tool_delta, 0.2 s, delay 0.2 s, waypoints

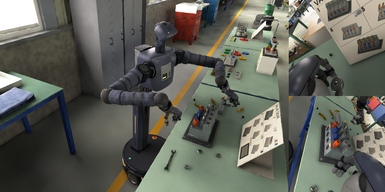R 169 735 917, 0 100 0, 79 0 61, 36, tips 14 21 125, 24 72 125, 6 72 125, -10 40 66, -21 39 60. L 641 830 1224, 1 100 -1, -97 1 23, 14, tips 17 -26 107, 18 -66 108, 6 -44 64, -10 -42 56, -22 -41 51. Base. Camera 1823, 1 53 85, 100 -3 0

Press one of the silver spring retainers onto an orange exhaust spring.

R500500500500500500499t500501500i500499500m500500500r500500499l499501499 L524604458499499466486t500497498i501506498m500500500r500498499l501501502 B500500501
